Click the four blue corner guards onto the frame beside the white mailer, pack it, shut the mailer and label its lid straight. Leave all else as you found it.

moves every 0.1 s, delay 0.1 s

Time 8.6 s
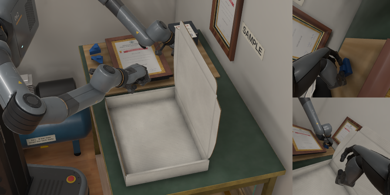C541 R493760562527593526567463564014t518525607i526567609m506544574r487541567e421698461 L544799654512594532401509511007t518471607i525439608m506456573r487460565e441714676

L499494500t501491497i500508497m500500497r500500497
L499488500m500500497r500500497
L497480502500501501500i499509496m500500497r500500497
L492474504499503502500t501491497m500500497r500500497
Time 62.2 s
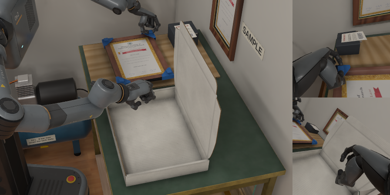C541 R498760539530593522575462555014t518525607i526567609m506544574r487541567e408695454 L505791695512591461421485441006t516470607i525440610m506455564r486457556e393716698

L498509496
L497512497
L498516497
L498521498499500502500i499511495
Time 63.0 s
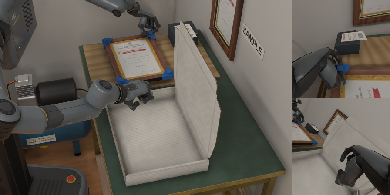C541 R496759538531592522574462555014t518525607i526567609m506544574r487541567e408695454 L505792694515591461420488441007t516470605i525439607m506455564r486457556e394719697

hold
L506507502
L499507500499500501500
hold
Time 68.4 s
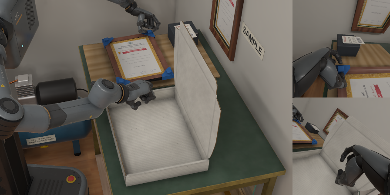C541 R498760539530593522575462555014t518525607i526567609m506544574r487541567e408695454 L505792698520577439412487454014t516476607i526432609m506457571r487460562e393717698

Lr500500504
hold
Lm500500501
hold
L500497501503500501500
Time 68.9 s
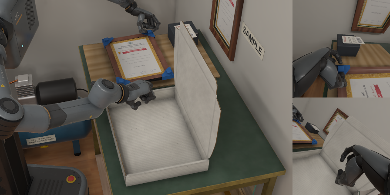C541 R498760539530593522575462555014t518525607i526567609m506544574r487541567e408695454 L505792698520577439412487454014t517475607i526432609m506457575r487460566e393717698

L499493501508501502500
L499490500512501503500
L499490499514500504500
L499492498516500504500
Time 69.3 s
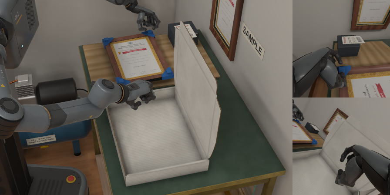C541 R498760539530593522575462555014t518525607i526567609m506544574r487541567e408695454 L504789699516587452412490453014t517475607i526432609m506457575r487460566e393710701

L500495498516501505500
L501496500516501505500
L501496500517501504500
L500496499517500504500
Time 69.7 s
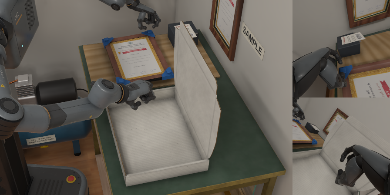C541 R498760539530593522575462555014t518525607i526567609m506544574r487541567e408695454 L504787699509597476412496452014t517475607i526432609m506457575r487460566e392711700

L500496499516500504500
L500497500516501505500
L501497499516501505500
L501497499516501504500
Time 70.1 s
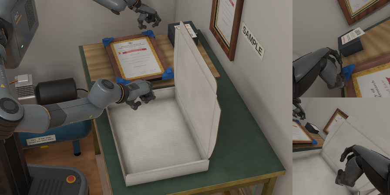C541 R498760539530593522575462555014t518525607i526567609m506544574r487541567e408695454 L504786700502600500412502453014t517475607i526432609m506457575r487460566e395713700

L500498499517501504500e510502498
L500498499517500505500
L500497499516500505500
L500498499512501504500
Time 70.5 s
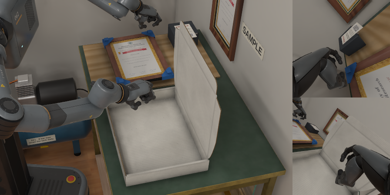C541 R498760539530593522575462555014t518525607i526567609m506544574r487541567e408695454 L504785700495597525411507454014t517475607i526432609m506457575r487460566e399714698

L500499500509501503500
L500500500505500501500
hold
hold
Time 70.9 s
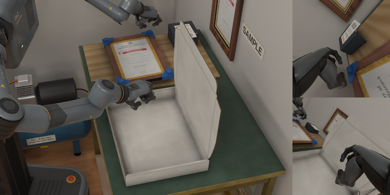C541 R498760539530593522575462555014t518525607i526567609m506544574r487541567e408695454 L504784700493594534411509456014t517475607i526432609m506457575r487460566e401715697

L499504500
L499510500
L500514499
L500514500
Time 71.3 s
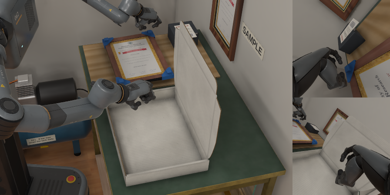C541 R498760539530593522575462555014t518525607i526567609m506544574r487541567e408695454 L503788700493594533411509455014t517475607i526432609m506457575r487460566e401717696

L500511500
L499508500
L500504500
hold
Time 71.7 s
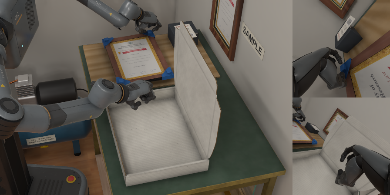C541 R498760539530593522575462555014t518525607i526567609m506544574r487541567e408695454 L503792700493594533411509455014t517475607i526432609m506457575r487460566e401720695

hold
Lt500498500i500503500
Lt500495500i499505500
hold
Li499505500
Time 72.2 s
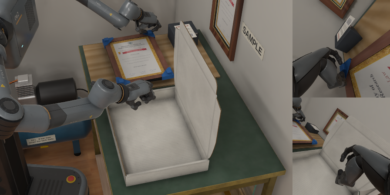C541 R498760539530593522575462555014t518525607i526567609m506544574r487541567e408695454 L503792700493594533411509455008t517472607i525436609m506457575r487460566e401720695

Li499505500
Lt500503500i500501499
Lt501498498i500503497m500500499r500500499
Lt501493497i499507496m500500497r500500497
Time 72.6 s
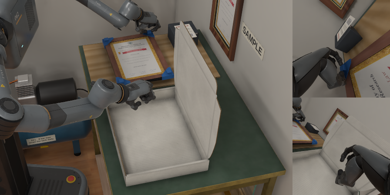C541 R498760539530593522575462555014t518525607i526567609m506544574r487541567e408695454 L503792700493594533411509455008t517472607i525439608m506457574r487460566e401720695

Lt501489496i499509495
L499501498i499508496m500500497r500500497
L499504497t502489496i499510495m500500497r500500497
L499509498m500500497
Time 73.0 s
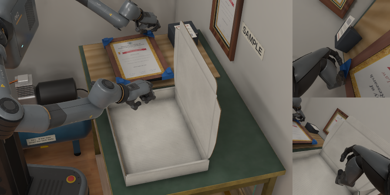C541 R498760539530593522575462555014t518525607i526567609m506544574r487541567e408695454 L503793700493594533411509455006t517470607i525439608m506456571r487460562e401720695

L500511499i499511495m500500497r500500497
L499514499500500501500m500500497
L498517500t503490497m500500497r500499497
L498514500
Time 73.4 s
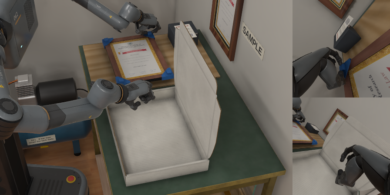C541 R497759539531593522575462555014t518525607i526567609m506544574r487541567e408695454 L504794700494594534411511455005t516470606i525439608m506456567r487460559e402722694

L498510501m500500497r500499498
L498502501e500495503
L498494501
L499490501m500499499r500499499
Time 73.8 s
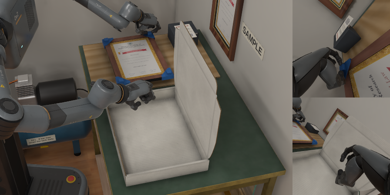C541 R498760539530593522575463555014t518525607i526567609m506544574r487541567e408695454 L504793700493594533411509455005t516470607i525440609m506456564r487459557e402720695

L499490501
L499494501
hold
hold
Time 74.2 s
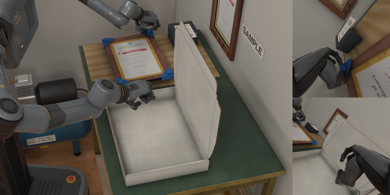C541 R498760539531593522575462555014t518525607i526567609m506544574r487541567e408695454 L503790700493594533411509456006t516470607i525440609m506455563r487458556e402718696

L501502500
L500504500
L499506500
L499508500
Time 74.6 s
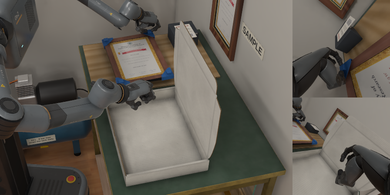C541 R498760539530593522575462555014t518525607i526567609m506544574r487541567e408695454 L503792700493594533411509455006t517470607i525440609m506455563r486458556e402719695

L500510500
L500511499
L499514499
L498517499
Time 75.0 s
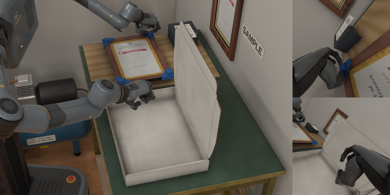C541 R497759539531593522575462555014t518525607i526567609m506544574r487541567e408695455 L504793700494594534411510455006t516470607i525440608m506455563r486458556e402721694

L498520500
L498522500
L498522500
hold
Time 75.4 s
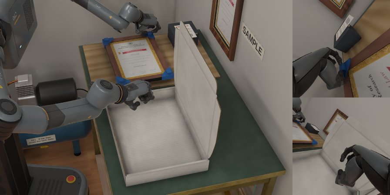C541 R497759539531592522575462555014t518525607i526567609m506544574r487541567e408695455 L504794700494594534411511455006t516470606i525439608m506455563r486458556e402722694

hold
L499523500
hold
L498522500
L499519500
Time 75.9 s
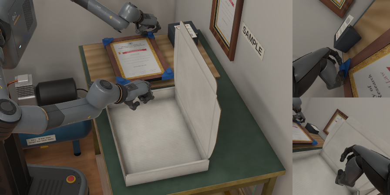C541 R497759539531592522575462555014t518525607i526567609m506544574r487541567e408695455 L504794700494594534411511455006t516470606i525439607m506455563r486458556e402722694

L499511500
L498503500
L498496500
L499490499e500491505
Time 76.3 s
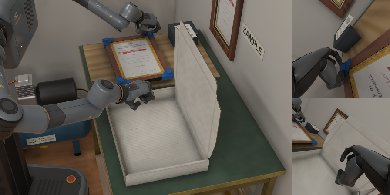C541 R498760539530593522575462555014t518525607i526567609m506544574r487541567e408695454 L504793700493594533411509455006t516470607i525440608m506455563r486458556e402721695

L499487499
R499500500 L499490500
L499495501
hold
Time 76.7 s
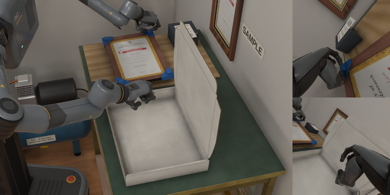C541 R498760539531593522575462555014t518525607i526567609m506544574r487541567e408695454 L503789700493594533411509456006t516470607i525440609m506455563r486458556e402718696

hold
hold
hold
R496502506499502499500 L500501499
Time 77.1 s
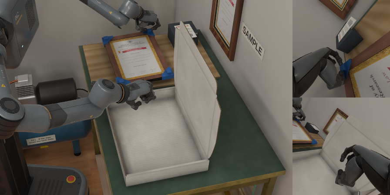C541 R498760540530593522575462555014t518525607i526567609m506544574r487541567e408695455 L503790700493594533411509456006t517470607i525440609m506455563r486458556e401718696

R493506516498504499500 L500503499
R490510530496506498500 L500505499
R486514541494509497500 L500505500
R483516547493512498500e527535526
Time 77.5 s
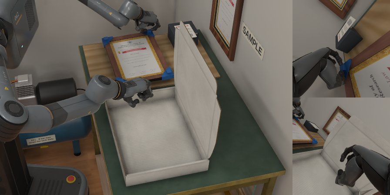C541 R495763549534593515578463551014t518525607i526567609m506544574r487541567e413705459 L503791700493594533411509455006t516470607i525440609m506455563r486458556e402719696

R483517548493513499500e532537535
R483517550493513500500
R483517549492513501500
R483516549492514503500
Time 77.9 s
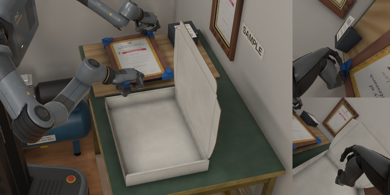C541 R488770570536593499586467539014t518525607i526567609m506544574r487541567e426722478 L503792700493594533411509456006t516470607i525440609m506455563r486458556e402719696

R483516549492514504500e522532568
R484516549492514505500e517525572
R484516549492514507500e510521574
R485515548493513509500e503515573
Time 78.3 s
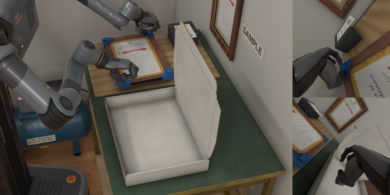C541 R480778591527594480595477523014t518525607i526567609m506544574r487541567e433734509 L503792700493594533411509456006t516470607i525440609m506455563r486458556e402719696

R486513544494512509500e497508567
R489509532495509506500
R492506520497505504500
R496503509499502502500
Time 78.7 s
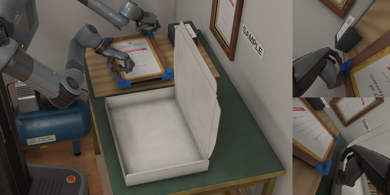C541 R475783607513594468599489508014t518525607i526567609m506544574r487541567e432736531 L503792700493594533411509455006t516470607i525440609m506455563r486458556e402719696

R499501502
hold
hold
Lt501490496i499511494r500499500
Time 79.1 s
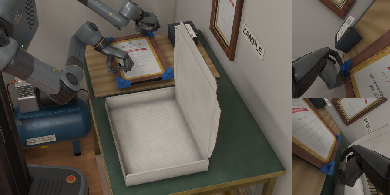C541 R474784608511594467599491507014t518525607i526567609m506544574r487541567e431736532 L503792700493594533411509455006t516470607i525440609m506455563r486458556e402719696

R500501500
R501507499
R502513497
R503518496
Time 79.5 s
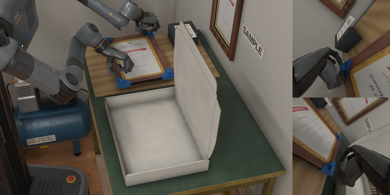C541 R475787608511594468599491508014t518525607i526567609m506544574r487541567e431737532 L503792700493594533411509455006t516470607i525440609m506455563r486457556e402719695

R504520497
R502518498
R500515499
R500510500
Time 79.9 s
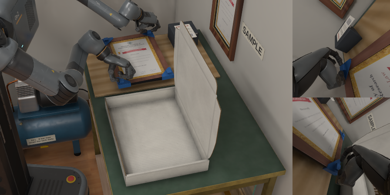C541 R476795607511594467599491508014t517525607i526567609m506544574r487541567e429738532 L503792700493594533411509455006t516470607i525440609m506455563r486457556e402719695

R500506500
Rt500500501
Ri500498501
Ri499496501
hold
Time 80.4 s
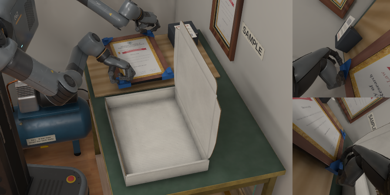C541 R476795607512594468599490507014t516525607i526567609m506544574r487541567e429738533 L503791700493594533411509455006t516470607i525440609m506455563r486457556e402719695

Ri500495500
Ri500495500
Ri500495500
Ri499496500
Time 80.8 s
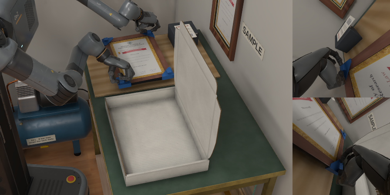C541 R476795607512594468599490508011t516525607i525561608m506544574r487541567e429738533 L503791700493594533411509455006t516470607i525440609m506455563r486457556e402719695

Ri499496501
Ri499496501
Ri499496501
Rt501501500i500500501
Rt502505498i500497498m500500499r500500499
Rt502510497i499493496m500500497r500500497
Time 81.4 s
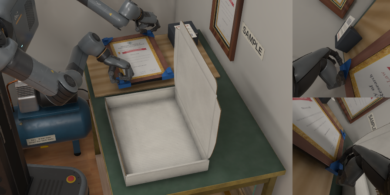C541 R476795607512594468599490508009t516525607i525558609m506544574r487541567e429738533 L503791700493594533411509455006t516470607i525440609m506455563r486457556e402719695

Rt502511496i499490495
Rm500500497r500500497
Rm500500497r500500497
Rm500500497r500500497
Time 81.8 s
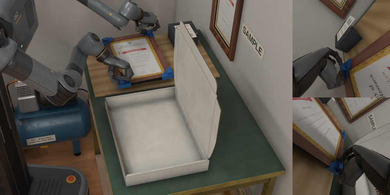C541 R475795607512594468599490508007t516528607i525559609m506544571r487541563e429738532 L503791700493594533411509455006t516470607i525440609m506455563r486457556e402719695

hold
Rm500500497r500500497
hold
R501501499 L501497499
R500497498m500500497r500501498 L500493499
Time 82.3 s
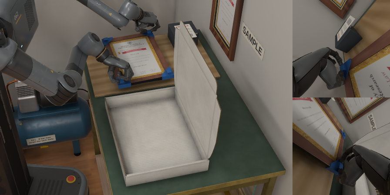C541 R475795607512594468599490508007t516528607i525559609m506544567r487541559e429739532 L503791700493594533411509455006t516470607i525440609m506455563r486457556e402719696

R495488497e504498495 L495486498
R489480495t501505498i499492496r500501498e505498491 L489479496
R485478488499499501500t501503498i499493496m500501499r500501499 L483480489499499500500
R482479479498499501500t502504498i500491495r500501499 L480483481498499501500
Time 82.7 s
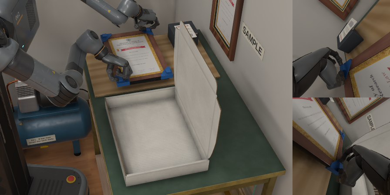C541 R473790606512594468599491508006t516529608i525559609m506544564r487542557e430738528 L500785698493594533411509455006t516470607i525440609m506455563r486457556e398714699

R487483468497499501500t502506497i499490494 L483491470498499501500
R494489459497499501500t502507497 L489497461498498501500
R502495453t502508496i499488493e499496457 L498500455e511516491
R508497450499500501500e498492454 L507500451499500501500e520520486
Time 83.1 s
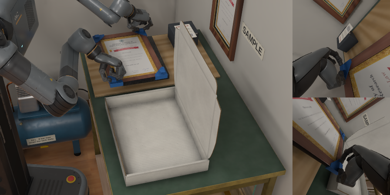C541 R468783591511593465599492511007t517529608i525559609m506545564r486543556e430738512 L494782684491595530412506453006t516470607i525440609m506455563r486457556e398717697

R511499449e495490453 L511500449e524524482
R512500449e492488454 L513500449e527525478
R512499449e490486455 L513499449e528523475
R512500449e487484457 L513499449e528521473
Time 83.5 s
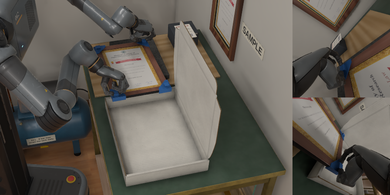C541 R473783568511593465599493511007t517529608i525559609m506545564r486543556e427733491 L499782662490595530412506453006t516470607i525440609m506455563r486457556e409728688

R513500448e485482458 L513499449e529519471
R513499449e484479461 L513499449e528517469
R513500449e483477464 L512500449e528514466
R513500449e481476467 L512500449e527511465
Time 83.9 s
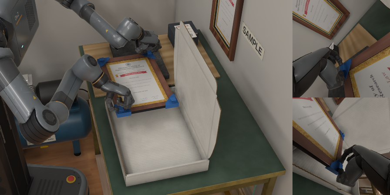C541 R479783546510593465599493511007t516529608i525559609m506545564r486543556e419724473 L504782639490595530412506453006t516470607i525440609m506455563r486457556e422735674

R512499449e480475469 L512499449e526509463
R512499449e481474473 L512499449e525506461
R512500449e481474476 L513499449e524503460
R513500450e482475480 L513499450e522501459
